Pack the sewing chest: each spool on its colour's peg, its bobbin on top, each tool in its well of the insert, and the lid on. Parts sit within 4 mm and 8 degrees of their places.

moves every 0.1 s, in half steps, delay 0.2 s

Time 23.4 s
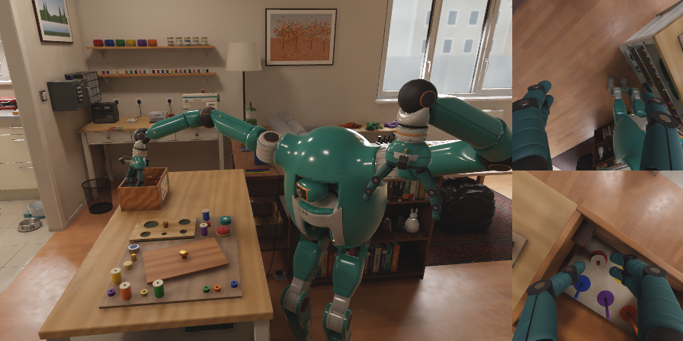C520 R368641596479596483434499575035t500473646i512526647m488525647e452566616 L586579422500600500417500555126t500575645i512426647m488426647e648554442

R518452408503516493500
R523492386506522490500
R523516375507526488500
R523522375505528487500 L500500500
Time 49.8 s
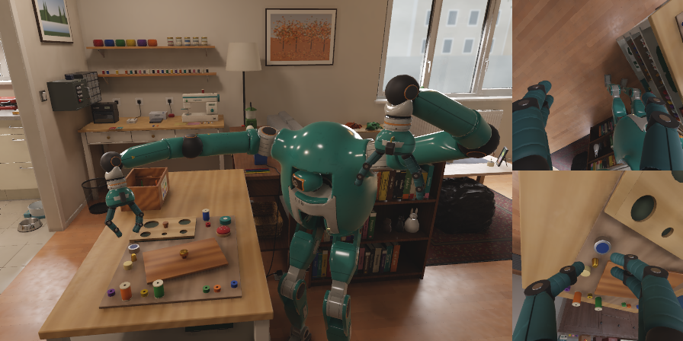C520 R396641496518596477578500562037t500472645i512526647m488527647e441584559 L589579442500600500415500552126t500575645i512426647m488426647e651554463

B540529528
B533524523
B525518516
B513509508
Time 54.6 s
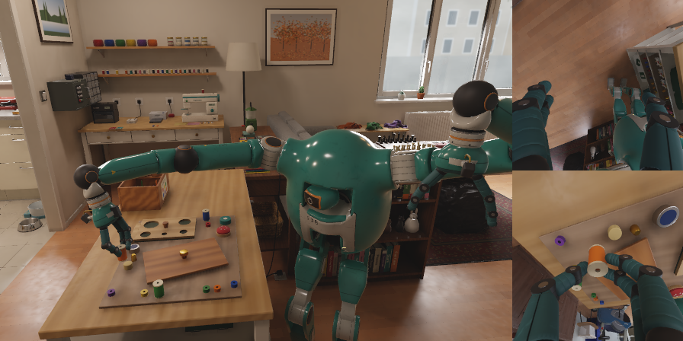C520 R403637469529596495516500599018t500480645i512518646m488513646e444583518 L608579413500600500409500541126t500575645i512426647m488426647e667554442

R479480558502442501500
R478480559502442501500
R477480561502442501500
R478480559500442500500
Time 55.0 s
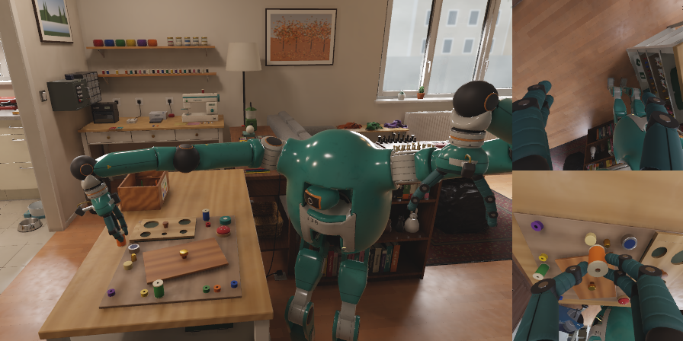C520 R397632483528596509468500595018t500480645i512518646m488512646e445581515 L608579413500600500409500541126t500575645i512426647m488426647e667554442

R478480559500440500500
R478482559499442502500
R480480560499442502500
R478480564502444501500
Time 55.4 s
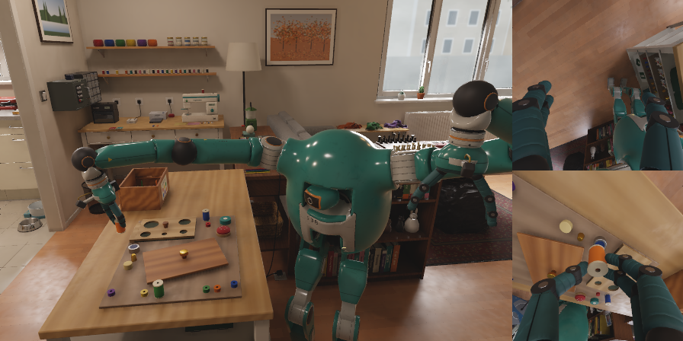C520 R392627496522596520431500572018t500480645i512518646m488512646e442577524 L608579413500600500409500541126t500575645i512426647m488426647e667554442

R475476569502450501500
R473476572500458500500
R477480561500472500500
R484486546500488500500
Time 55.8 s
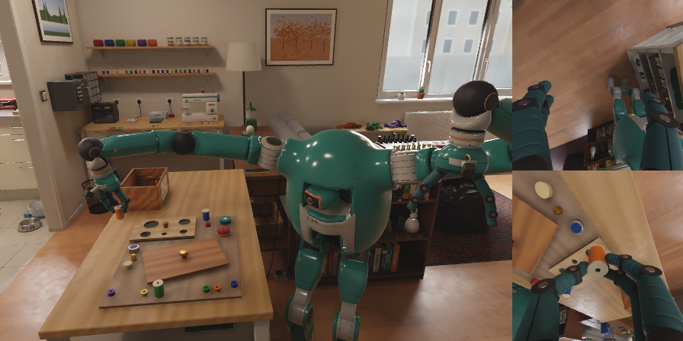C520 R387622511512596527408500540018t500480645i512518646m488512646e439573539 L608579413500600500409500541126t500575645i512426647m488426647e667554442

R490492524500496500500
hold
hold
hold
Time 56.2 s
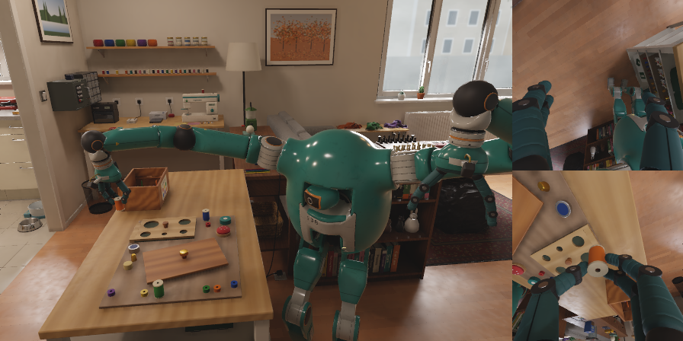C520 R383620519509596528405500531018t500480645i512518646m488512646e438571547 L608579413500600500409500541126t500575645i512426647m488426647e667554442

B499499499
B495496493
B487490481
R500500504 B477482468
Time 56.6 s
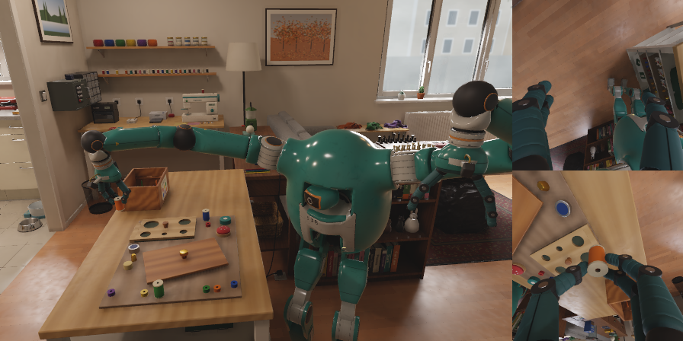C520 R383620520509596528405500531018t500480645i512518646m488512646e438571547 L608579413500600500409500542126t500575645i512426647m488426647e667554442

B468476457
B463472449
B459470444
B459470444
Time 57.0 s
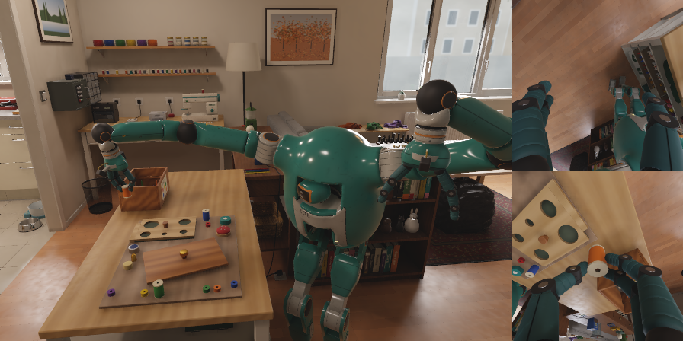C520 R379620554512596527409500541018t500480645i512518646m488512646e437571570 L591579424500600500414500551126t500575645i512426647m488426647e656554445

B461472447
B466475453
B473480461
B482486473
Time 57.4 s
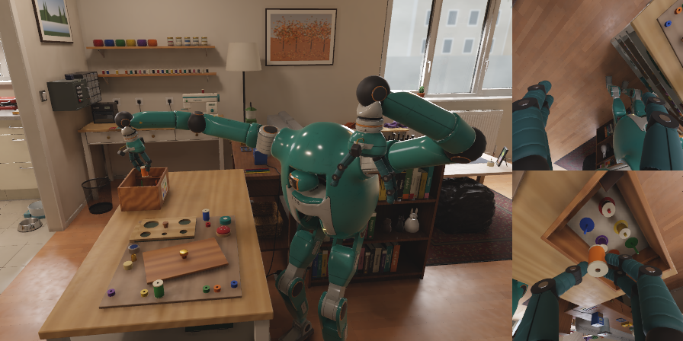C520 R380620609516596524417500556018t500480645i512518646m488512646e439571615 L568579445500600500424500564126t500575645i512426647m488426647e635554455

B491493487
hold
hold
hold
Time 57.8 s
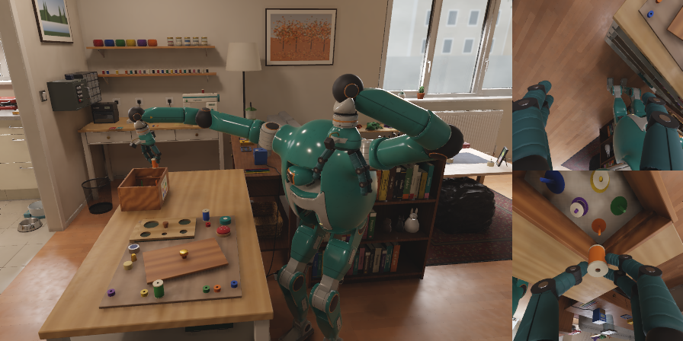C520 R383620631518596523421500561018t500480645i512518646m488512646e444571637 L559579455500600500428500570126t500575645i512426647m488426647e625554462

hold
hold
hold
hold
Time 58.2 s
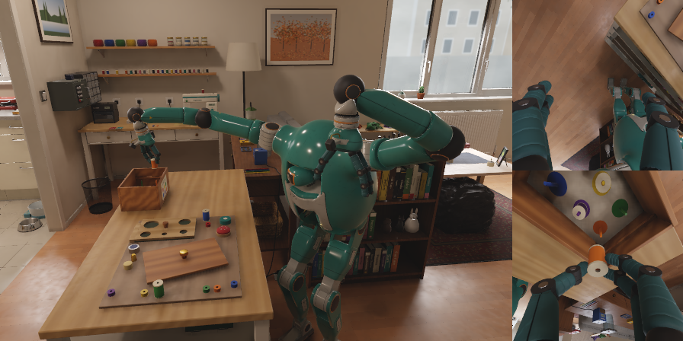C520 R383620629518596523421500561018t500480645i512518646m488512646e444571637 L560579454500600500428500569126t500575645i512426647m488426647e625554461

hold
hold
R499516506500500502500
R496534509497500504500
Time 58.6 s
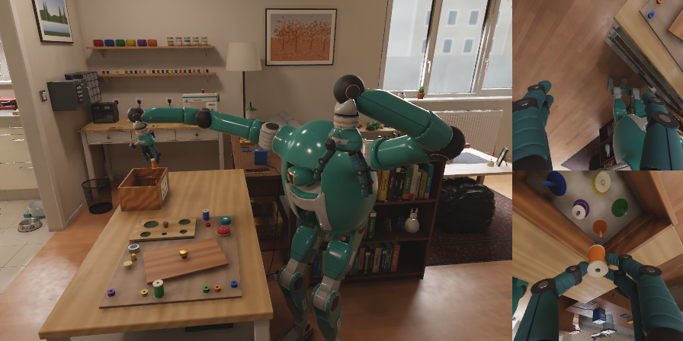C520 R383620629518596523421500561018t500480645i512518646m488512646e444571637 L559579454500600500428500569126t500575645i512426647m488426647e625554462

R496544511497500504500
R496548509497500504500
R497548505
R500542502500500502500
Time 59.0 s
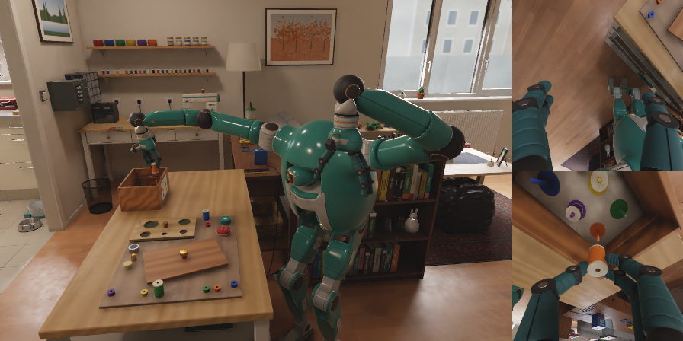C520 R382627631516596522421499561018t500480645i512518646m488512646e444573640 L559579454500600500428500569126t500575645i512426647m488426647e625554462

R500534498
R500526500
R500520500
R500518500
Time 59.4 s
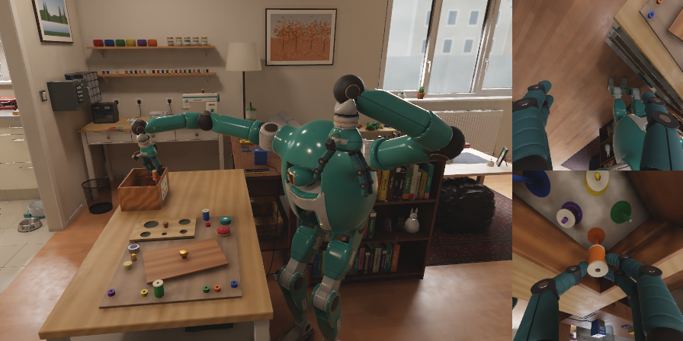C520 R382636632515596522421499561018t500480645i512518646m488512646e445575642 L559579454500600500428500569126t500575645i512426647m488426647e625554462

hold
Ri500490497
R500500500
hold
